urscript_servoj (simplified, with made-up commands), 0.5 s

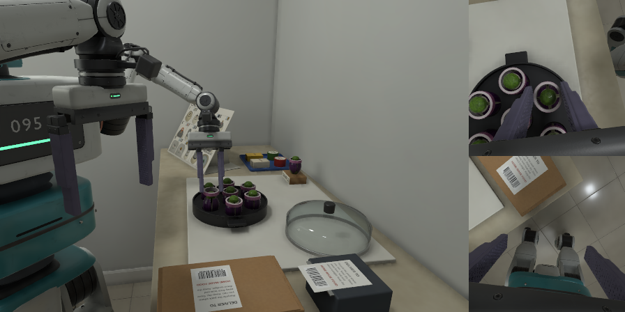R joints 109 5 -74 101 -67 102 -79, 302 41 257, 0 0 -100, 0 -100 0, 128. L joints 55 138 -78 130 129 -53 109, 213 439 106, 28 -32 -91, -75 -66 0, 45. Torso joints 373. Base. Camera 707 -259 455, -49 82 -28, 85 52 2
right: servoj([1.9073, 0.0863, -1.2990, 1.7662, -1.1746, 1.7837, -1.3725])
right: rq_move(0)
left: servoj([0.9586, 2.4095, -1.3607, 2.2660, 2.2515, -0.9319, 1.9014])
left: rq_move(165)
set_torso([0.373])
set_base([0.000, 0.000, 0.0000])

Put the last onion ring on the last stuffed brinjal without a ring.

left: servoj([0.9486, 2.3779, -1.4178, 2.2638, 2.2174, -0.8739, 1.8927])
left: rq_move(135)
set_base([0.000, 0.000, -0.0004])
